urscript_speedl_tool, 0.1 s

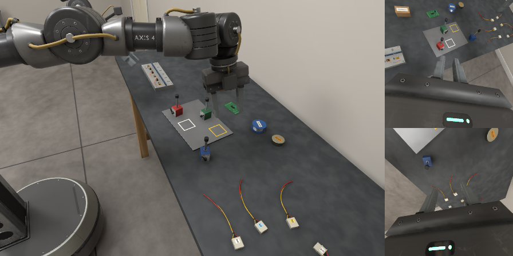R 113 390 501, 20 96 -18, 96 -16 21, 56. L -189 372 734, 70 69 -17, -14 -10 -99, 20. Camera 605, 2 68 74, 100 -4 0

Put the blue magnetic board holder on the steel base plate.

speedl(in_tool([0.021, -0.118, -0.076, 0.46, 0.30, 0.39]), a=5) # right
rq_move(125) # right
speedl(in_tool([0.007, 0.002, 0.025, -0.06, 0.20, -0.60]), a=5) # left
rq_move(209) # left
